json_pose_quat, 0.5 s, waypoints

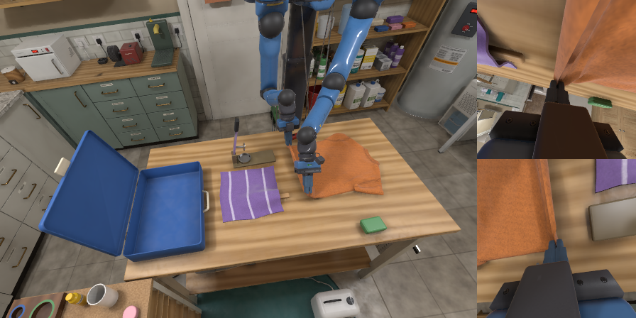R 423 -197 48, 35 2 -94, 1 -100 -2, 3. L 705 -195 46, 68 -9 -73, 3 100 -9, 3. Base. Camera 1165 -481 837, -66 2 -75, 13 99 -8
{"right": {"position": [0.423, -0.197, 0.048], "rotation": [0.011, -0.984, -0.001, -0.176], "gripper": 0.003}, "left": {"position": [0.705, -0.195, 0.046], "rotation": [0.366, -0.001, 0.929, -0.050], "gripper": 0.003}, "base": [0.000, 0.000, 0.000]}

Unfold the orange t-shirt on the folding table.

{"right": {"position": [0.422, -0.201, 0.040], "rotation": [0.012, -0.984, 0.000, -0.175], "gripper": 0.028}, "left": {"position": [0.705, -0.197, 0.040], "rotation": [0.367, 0.000, 0.929, -0.049], "gripper": 0.030}, "base": [0.000, 0.001, 0.001]}
